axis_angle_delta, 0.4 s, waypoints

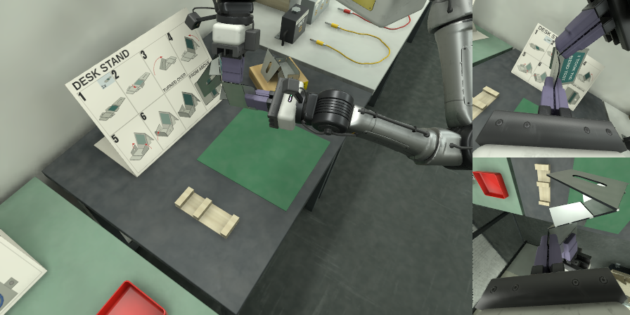R 559 146 336, 26 30 -92, -76 -52 -38, 1. L 528 176 278, 59 -80 -10, -76 -60 27, 1. Camera 842 590 779, -32 -49 -81, -83 55 0

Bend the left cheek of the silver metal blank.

right position: 0.7 0.5 -0.8; rotation: 0.59 -0.80 -0.10 16.3; gripper: 0.0
left position: 0.0 -0.1 0.0; rotation: -0.60 0.79 0.09 16.2; gripper: 0.0
